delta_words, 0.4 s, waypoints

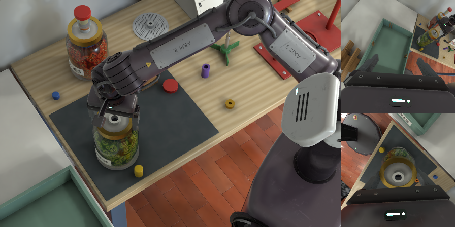R -94 1256 719, 0 100 0, -98 0 20, 96. L -103 1079 236, -36 73 58, 65 -25 72, 110. Base. Camera 1433, 3 86 51, 100 -4 0

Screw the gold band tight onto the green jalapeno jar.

R down 10 cw 44 close 11 L left 1 B499499500
